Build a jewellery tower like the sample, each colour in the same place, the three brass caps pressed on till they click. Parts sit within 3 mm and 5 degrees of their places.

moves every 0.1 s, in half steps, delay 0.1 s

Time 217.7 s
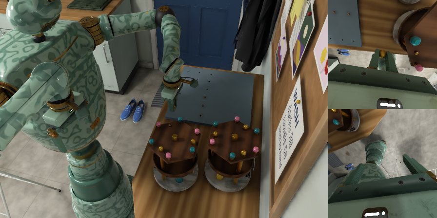C546 R426650375501600500459500409110e385611317 L497693439500600501460501408019e494629510

L485476407498506500500
L489486423
L493494446498502500500
L497500470
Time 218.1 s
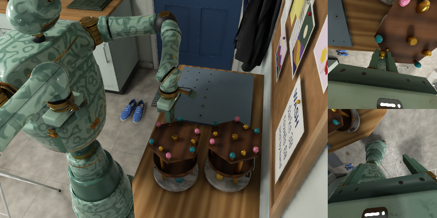C546 R426650375501600500459500409110e385611317 L495690424500600500458500409019e494627497

L499500488
L500500498500502498500
hold
L498500502500500500500
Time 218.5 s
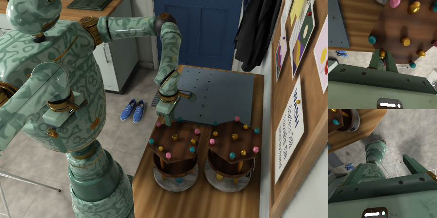C546 R426650375501600500459501409110e385611317 L495690421500600500457500410019e494627493

L498504502
L498510504
L498516504
L498516502
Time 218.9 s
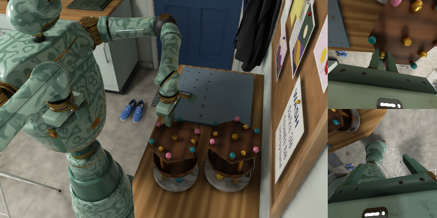C546 R426650375501600500459501409110e385611317 L495692422500600500457500410019e494628493

L498516500
L500514500
L500512500
hold
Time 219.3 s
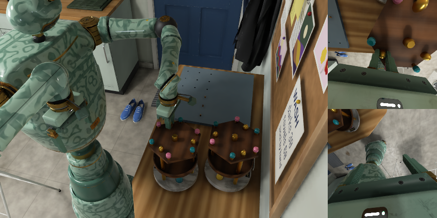C546 R426650375501600500459501409110e385611317 L495695422500600500457500410019e494630493

hold
L500504502500500500510
L500504502500500500507
L498502500
hold
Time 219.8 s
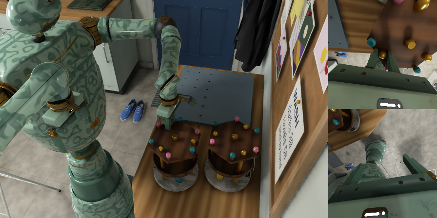C546 R426650375501600500459501409110e385611317 L495696422500600500457500410026e494630493

L498490500
L500476500
L500466500
L500466500
